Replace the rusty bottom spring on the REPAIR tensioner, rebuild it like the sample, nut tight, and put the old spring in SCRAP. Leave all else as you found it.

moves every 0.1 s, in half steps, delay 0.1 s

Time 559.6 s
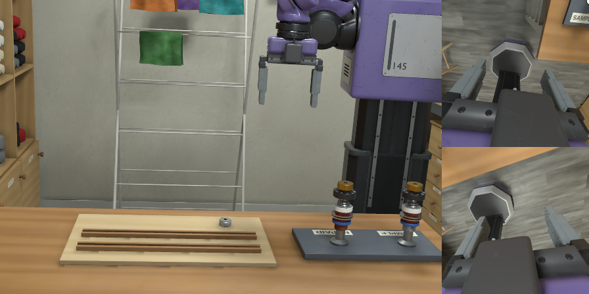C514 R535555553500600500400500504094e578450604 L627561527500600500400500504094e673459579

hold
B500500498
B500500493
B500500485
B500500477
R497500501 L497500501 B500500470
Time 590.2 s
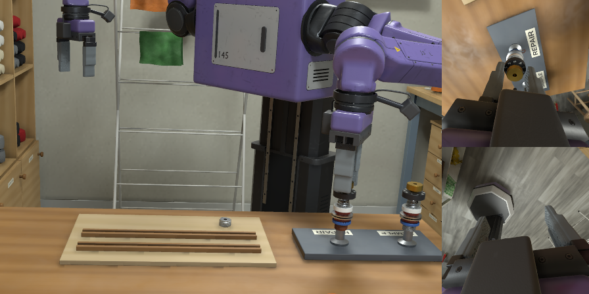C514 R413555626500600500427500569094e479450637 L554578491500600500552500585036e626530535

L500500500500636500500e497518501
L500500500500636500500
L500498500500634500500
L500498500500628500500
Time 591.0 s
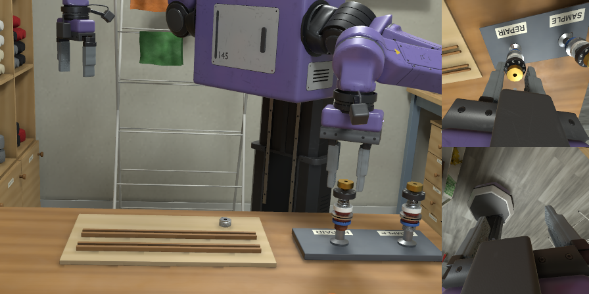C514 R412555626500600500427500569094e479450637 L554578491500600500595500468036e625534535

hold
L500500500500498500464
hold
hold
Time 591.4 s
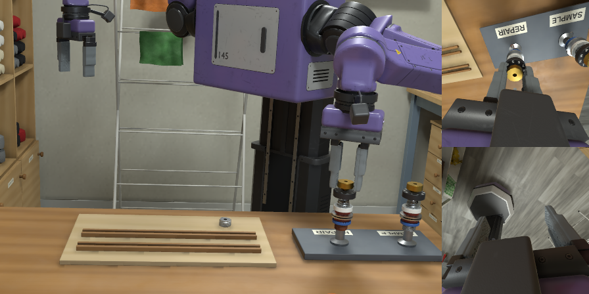C514 R413555626500600500427500569094e479450637 L554578491500600500595500468024e625535535

hold
L500500500501492498500
L500500500501454498500
L500500500500408500500
L500500500500376500500e501488498
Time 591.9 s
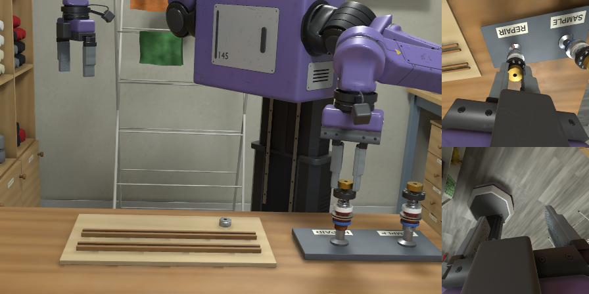C514 R413555626500600500427500569094e479450637 L554578491500600500597500476024e625534535

L500500500500366500500
L500500500500364500500
L500500500500364500500
L502500501500362500500
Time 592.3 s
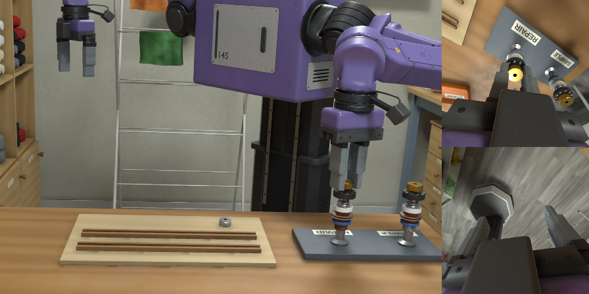C514 R413555626500600500427500569094e479450637 L554578491500600500585500553024e626531535

L502500501500362500500
L502500501500364500500
L500500500500364500500
L500500500500364500500e502498501
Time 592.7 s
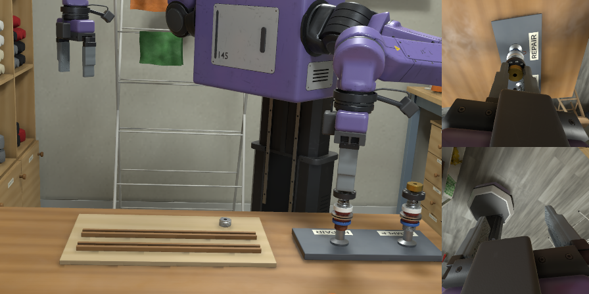C514 R412555626500600500427500569094e479450637 L554578491500600500525500597024e626529535

L500500500500362500500
L502500501500362500500
L502500501500364500500
L502500501500364500500
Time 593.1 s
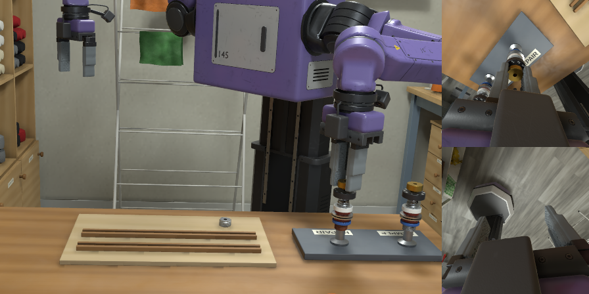C514 R412555626500600500427500569094e479449637 L554578491500600500435500576024e626528535

L502500501500364500500
L502500501500362500500
L500500500500364500500
L500500500500364500500
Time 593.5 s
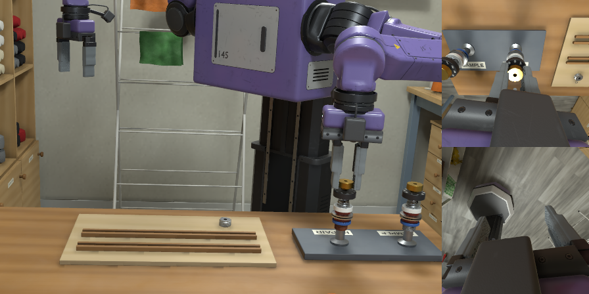C514 R412555626500600500427500569094e479449637 L554578491500600500400500501024e626526534

L500500500500364500500
L500500500500362500500
L500500500500370500500
L500500500500410500500
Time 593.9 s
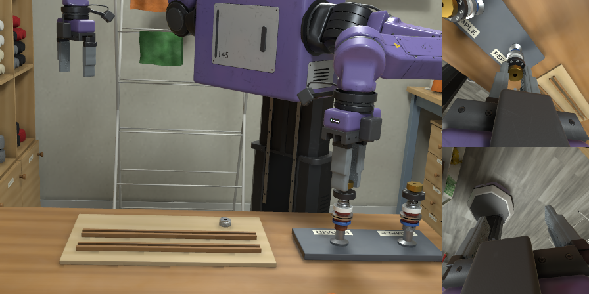C514 R413555626500600500427500569094e479449637 L554578491500600500434500425024e626524534

hold
hold
hold
hold
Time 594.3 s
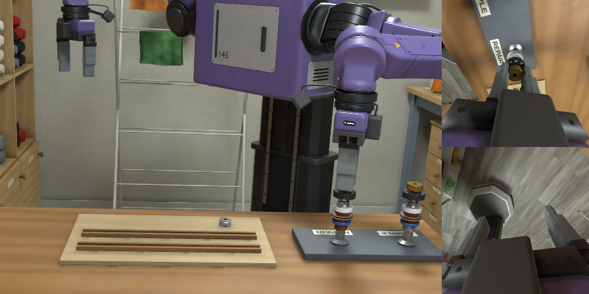C514 R413555626500600500427500569094e479449637 L554578491500600500468500405024e626524534

L500500500500504500512
L500500500500516500500
L500500500500554500500
L499500502500596500500
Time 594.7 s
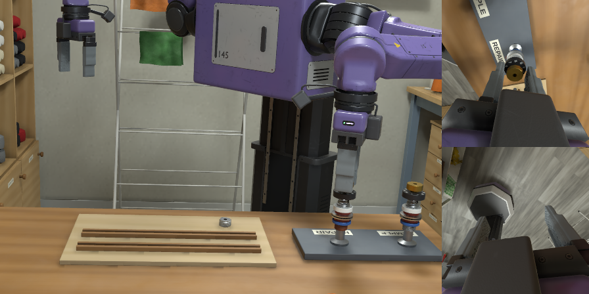C514 R413555626500600500427500569094e479449637 L554578491500600500462500408036e626524534

L499500502500624500500
L500498500500634500500
L500500500500636500500e503514504
L500500500500636500500
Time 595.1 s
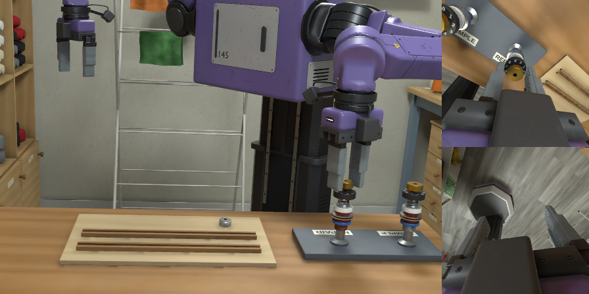C514 R413555626500600500427500569094e479449637 L554578491500600500409500459036e626525534

L500500500500634500500
L500500500500634500500
L502500501500636500500
L500500500500636500500
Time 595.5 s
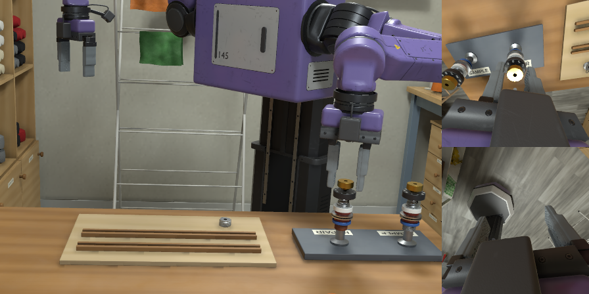C514 R413555626500600500427500569094e479450637 L554578491500600500409500541036e626527534

L500500500500636500500
L500500500500634500500
L500500500500634500500
L499500502500636500500e499514502
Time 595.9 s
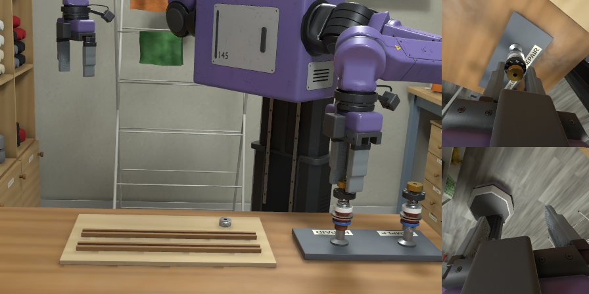C514 R413555626500600500427500569094e479450637 L554578491500600500470500595036e626528535

L500498500500636500500
L500500500500636500500
L500500500500634500500
L500500500500636500500
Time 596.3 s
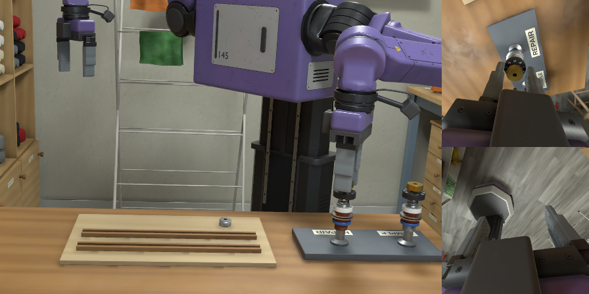C514 R413555626500600500427500569094e479450637 L554578491500600500552500585036e626530535

L500500500500636500500e497516501
L500500500500636500500
L500500500500634500500
L500500500500628500500
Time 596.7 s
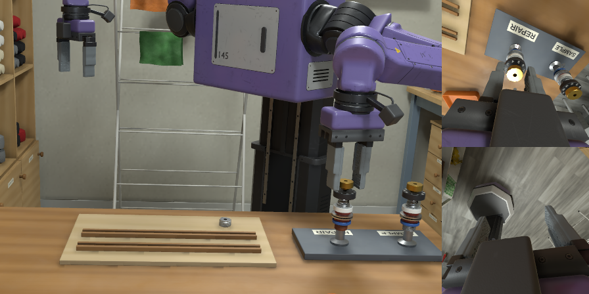C514 R413555626500600500427500569094e479450637 L554578491500600500599500517036e625532535

L499500502500588500500
L500500500499544502500
hold
hold
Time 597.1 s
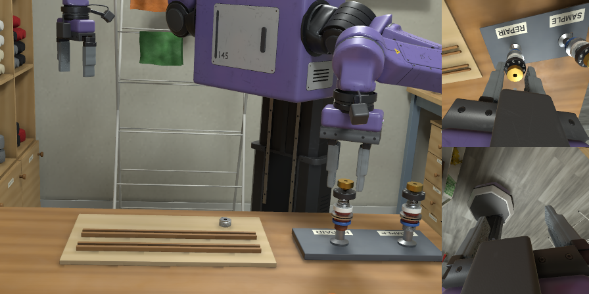C514 R413555626500600500427500569094e479450637 L554578491500600500595500468036e625534535

hold
L499498502500498500464
hold
hold
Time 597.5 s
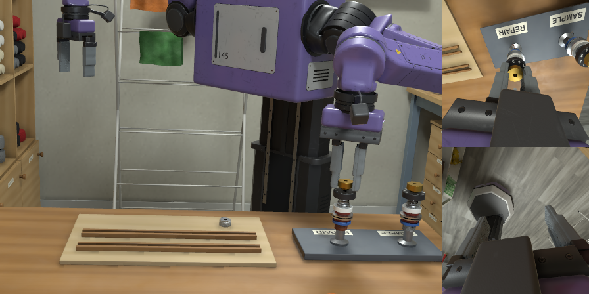C514 R413555626500600500427500569094e479450637 L554578491500600500595500468024e625534535

hold
L500498500500492500500
L500498500500452500500e500500500
L500498500500408500500
L500498500500376500500
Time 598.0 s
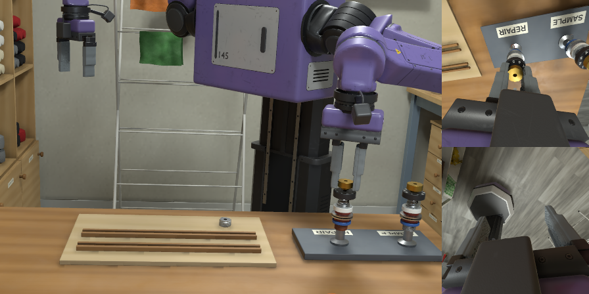C514 R413555626500600500427500569094e479450637 L554578491500600500597500476024e625534535

L500498500501366498500
L500498500501364498500
L500498500500364500500
L500498500500364500500
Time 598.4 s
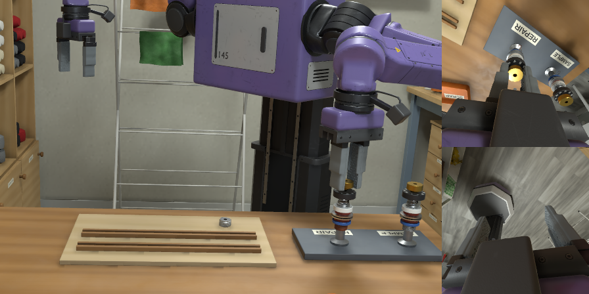C514 R413555626500600500427500569094e479450637 L554578491500600500585500553024e626531535

L500498500500364500500e499492497
L500498500500362500500
L500498500500362500500
L500498500500364500500
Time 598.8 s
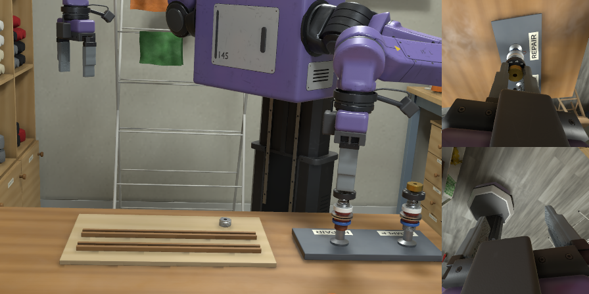C514 R413555626500600500427500569094e479450637 L554578491500600500515500599024e626529535

L500498500500364500500
L500498500500364500500
L500498500500362500500
L500498500500364500500
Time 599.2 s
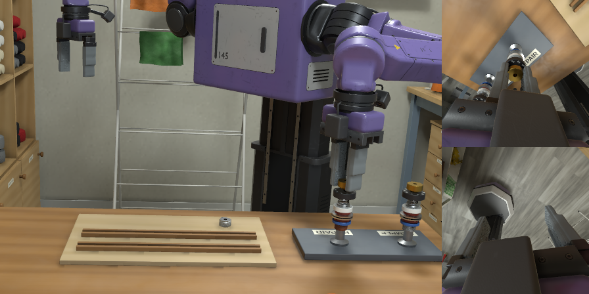C514 R413555626500600500427500569094e479450637 L554578491500600500435500576024e626527534

L500498500500364500500
L500498500500364500500
L500498500500362500500
L500498500500362500500
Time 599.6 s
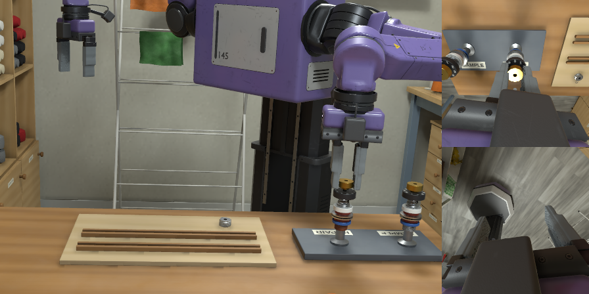C514 R413555626500600500427500569094e479450637 L554578491500600500400500501024e626525534

L500498500500364500500
L500498500500364500500
L499498502500372500500
L501498503500410500500
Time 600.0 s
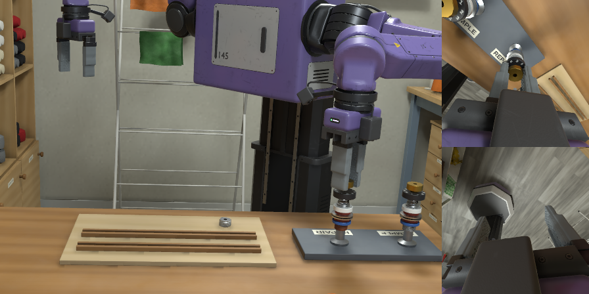C514 R413555626500600500427500569094e479450637 L554577491500600500434500425024e626524534

L499496502
L500496500500488500500
hold
hold
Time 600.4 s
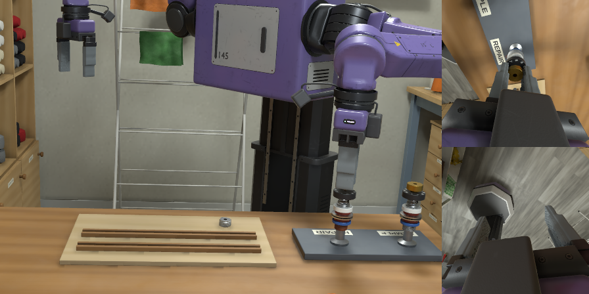C514 R413555626500600500427500569094e479450637 L554577491500600500468500405024e626524534

hold
L502480501e503482499
L497462501e502468496
L474456499500508500500e486464478
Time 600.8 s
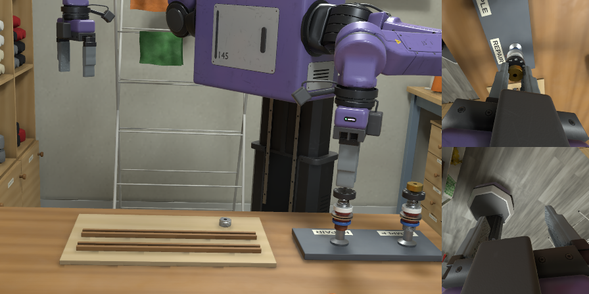C514 R413555626500600500427500569094e479450637 L554575491500600500468500405024e626523534

L447466495500514500500
L415490489500520500500
L393514483500520500500
L381528481500520500500e410498424
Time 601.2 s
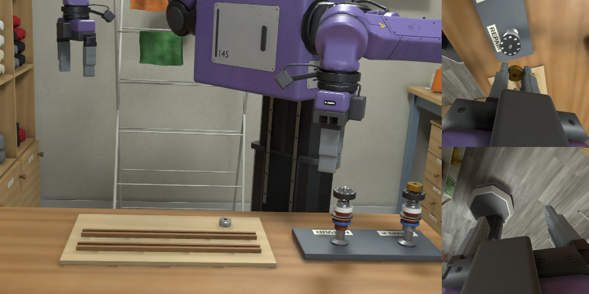C514 R413555626500600500427500569094e478449637 L544570490500600501460501408024e621518528

Re504506502 L378534482499520502500e403506430
L377532484497522501500
L376532486499522502500
L377534484499522502500
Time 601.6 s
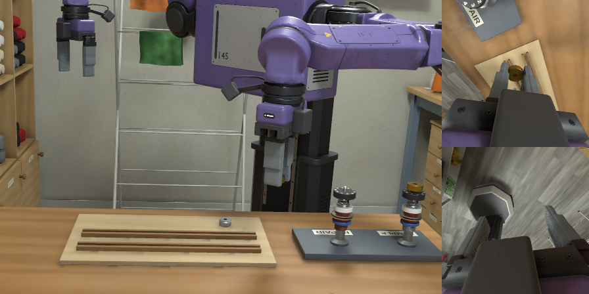C514 R413555626500600500427500569094e479450637 L522576487501600501448501414024e604518515

L378534482499520502500
L378534482497520501500e382518473
L377534484497520501500e382520482
L377534484497522501500e380522492
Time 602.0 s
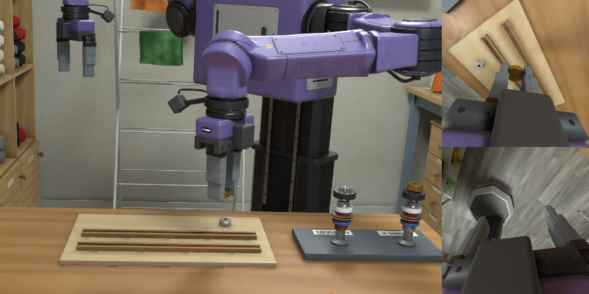C514 R412555626500600500427500569094e479450637 L500582484501600501438501422024e583519507

L378536482499522502500e379524503
L387544482499520502500e379528512
L403556485496520503500e392534518
L436566490496522503500e425536518
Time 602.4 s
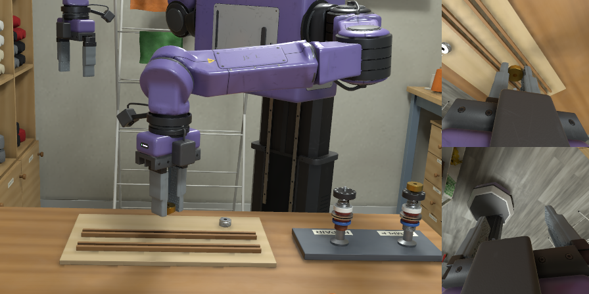C514 R412555626500600500427500569094e479450637 L479590481501600501428502430024e560524507

L469566494496520503500e461532513
L494552495499514502500e483526508
L502534496
L501516498
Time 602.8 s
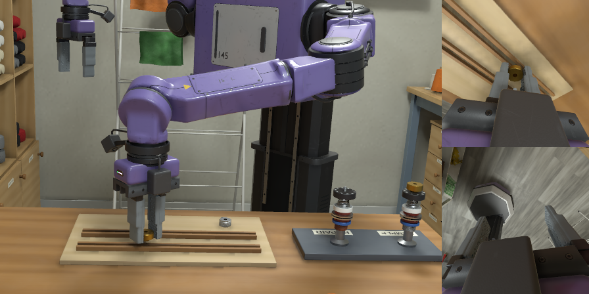C514 R412555626500600500427500569094e479450637 L472601480500600501421500439024e550530510

hold
hold
L500500500500500500524
hold
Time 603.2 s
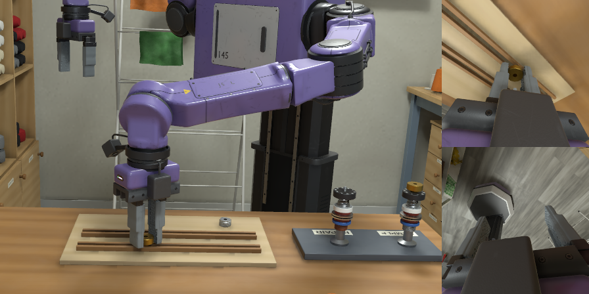C514 R412555626500600500427500569094e479450637 L472602480500600500421500439024e549531510

hold
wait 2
L500498500
L501492498
L503470499
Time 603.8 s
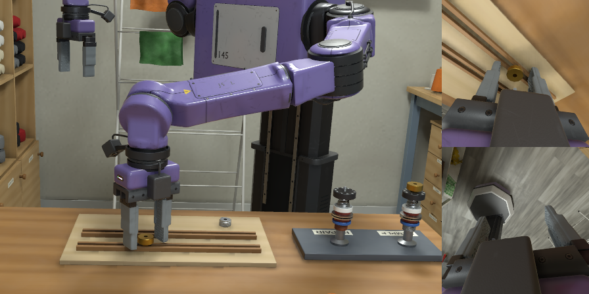C514 R412555626500600500427500569094e479450637 L472602480500600500421500439048e549531510

L511446501
L539432507500508500500
L575432511500518500500e587472479
L604444514500526500500e614480483
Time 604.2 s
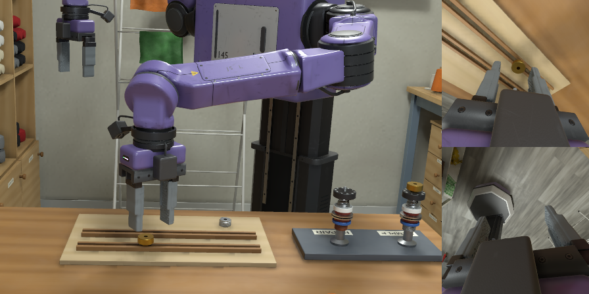C514 R412555626500600500427500569094e479450637 L475594480500600500420500440048e553526508

L618454516500528500500e628484492
L625462517501528498500e625482502
L624464519501526498500e625486512
L624462519501526498500
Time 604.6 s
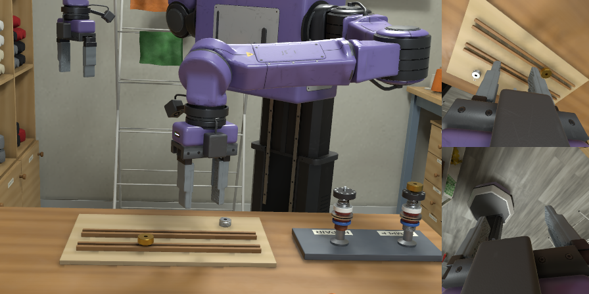C514 R413555626500600500427500569094e479450637 L497584483499600499410499456048e575523506

L624464519501526498500
L625464517501528498500
L625466517501528498500
L625464517504528497500
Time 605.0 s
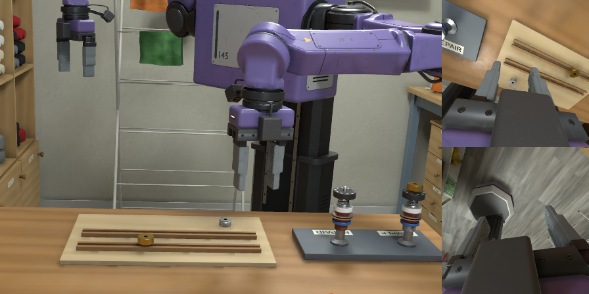C514 R413555626500600500427500569094e479450637 L519577486499600499404499471048e597520511

L624464519504526497500
L624464519501526498500
L622472518501526498500
L601506515501518498500
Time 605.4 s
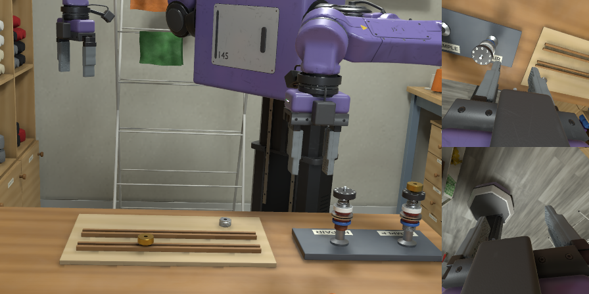C514 R412555626500600500427500569094e479450637 L541571490499600499401499487048e616518523

L576544512
L544566505
L520562500
L504538500
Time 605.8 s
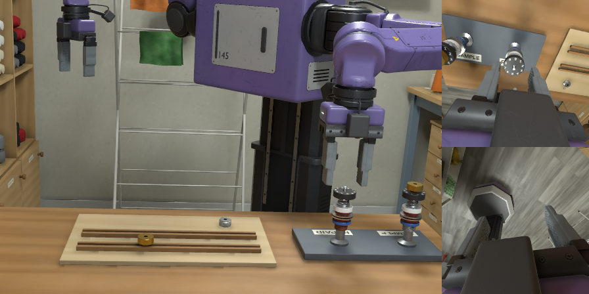C514 R413555626500600500427500569094e479450637 L554578491500600500400500493048e626518534

hold
hold
hold
L500500500
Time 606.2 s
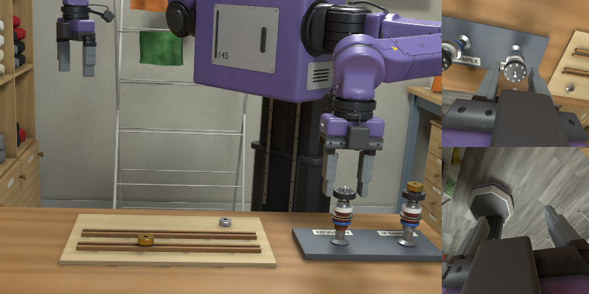C514 R413555626500600500427500569094e479450637 L554581492500600500400500493048e626518534

L500500500500500500460
L500500500500500500460
L500500500500500500460
L500500500500500500490
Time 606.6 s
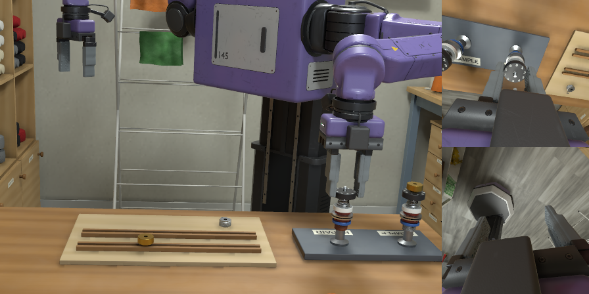C514 R413555626500600500427500569094e479450637 L554581491500600500400500493037e626518534

L500494500500500500490
L500468500500500500490
L496442500
L469438501
L437454503
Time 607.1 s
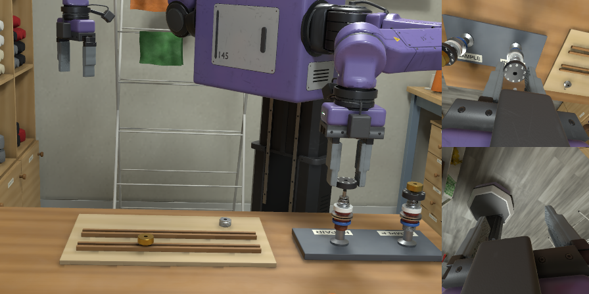C514 R413555626500600500427500569094e479450637 L554576491500600500400500493037e627518534

L405486504
L388512503
L380528501
L379532503
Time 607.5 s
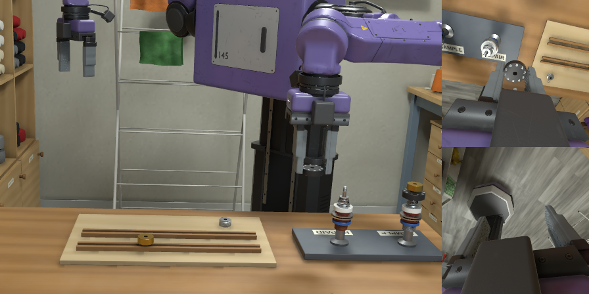C514 R413555626500600500427500569094e479450637 L540572492501600500400501493037e617518524

Re498500499 L381532504e402514441
L380532505e400516449
L378532505e394522457
L378532505
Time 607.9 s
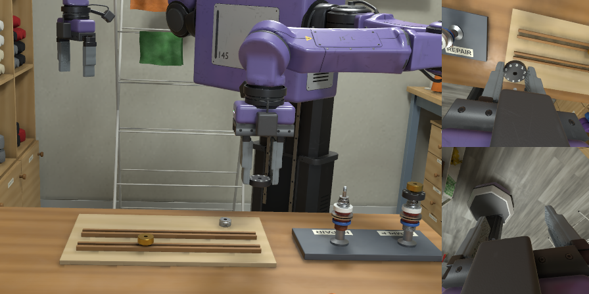C514 R413555626500600500427500569094e479450637 L515578493501600501400501493037e599519512

L379532503
L379532503
L379532503
L382532502e384520498
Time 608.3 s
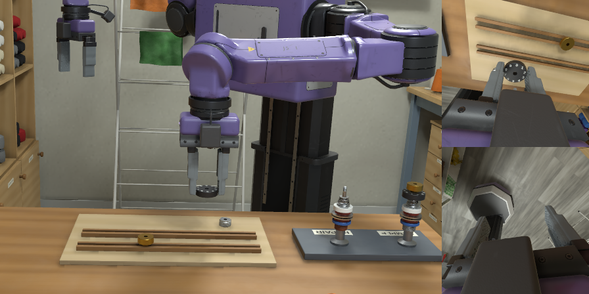C514 R413555626500600500427500569094e479450637 L494584493501600501400501493037e578522507

L388544503e390530508
L402556502
L433566502
L467566500
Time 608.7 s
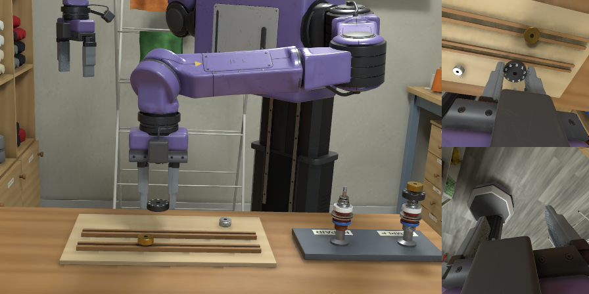C514 R412555626500600500427500569094e479450637 L474592494501600501400501493037e558527507

L492554498
L501538498
L501518498
hold
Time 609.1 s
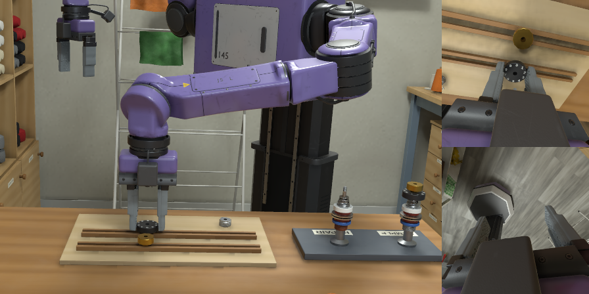C514 R413555626500600500427500569094e479450637 L472601494500600500400500493037e552530509

hold
hold
hold
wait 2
L500500500500500500511
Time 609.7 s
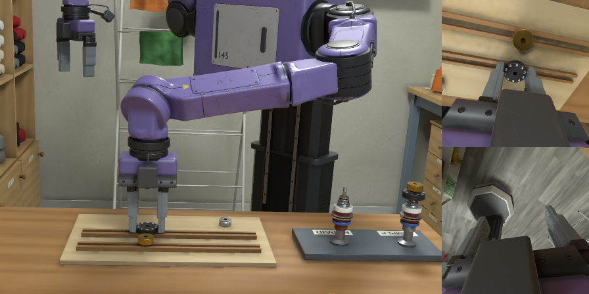C514 R413555626500600500427500569094e479450637 L472602494500600500400500493037e552531509

hold
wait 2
L500498500
hold
L502482501e507500499
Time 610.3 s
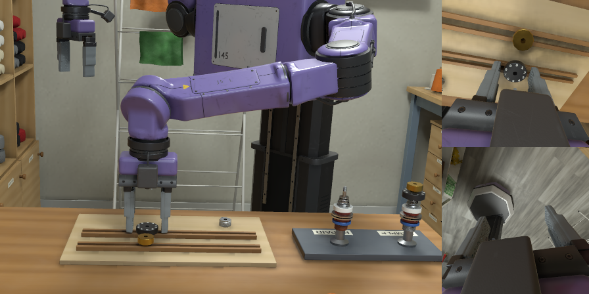C514 R413555626500600500427500569094e479450637 L472602494500600500400500493048e552531509

L504456500
L523436498
L556430498
L591440499e594470484
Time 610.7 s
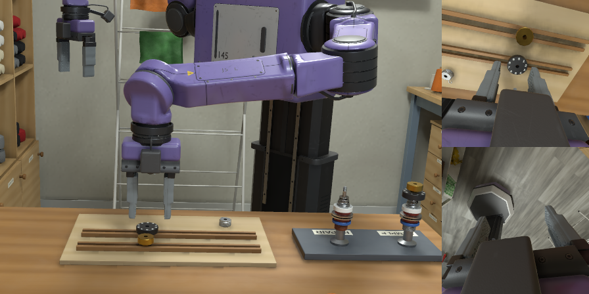C514 R412555626500600500427500569094e479450637 L474594493500600500400500493048e555528508

L614450498e617476491
L623460496e622482500
L625464497e624480510
L625464497e619482519
